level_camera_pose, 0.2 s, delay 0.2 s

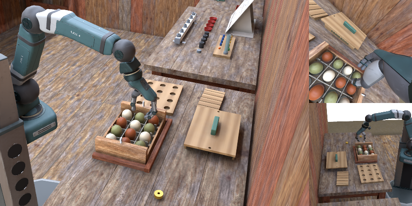R -9 698 1036, -21 97 7, 90 22 -37, 41, tips 15 19 124, 21 74 125, 4 75 125. Base. Camera 858, 3 54 84, 100 -6 0
R498674509479597507590522463041t500500500i500500500m500500500 B500500500

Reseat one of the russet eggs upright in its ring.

R508676530485599498598514484041
